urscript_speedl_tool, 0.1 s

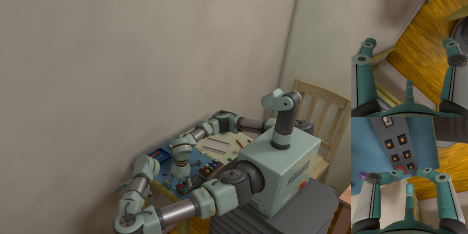R 46 1166 1159, 0 100 4, -15 4 -99, 35, tips 0 -25 145, 22 13 146, -22 13 146. L -154 1106 999, -29 95 13, 88 22 42, 142, tips 0 82 147, 71 -41 147, -71 -41 147. Base. Camera 1211, 1 56 83, 100 -2 0

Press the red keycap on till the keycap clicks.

speedl(in_tool([-0.007, -0.016, -0.147, 0.00, 0.00, 0.00]), a=5) # right
rq_move(189) # right
set_thumb([0.000, 0.000, 0.000]) # right
set_index([0.000, 0.000, 0.000]) # right
set_middle([0.000, 0.000, 0.000]) # right
speedl(in_tool([0.001, -0.004, 0.005, 0.00, 0.00, 0.00]), a=5) # left
rq_move(0) # left
set_thumb([0.000, 0.000, 0.000]) # left
set_index([0.000, 0.000, 0.000]) # left
set_middle([0.000, 0.000, 0.000]) # left
set_base([0.000, 0.000, 0.00])
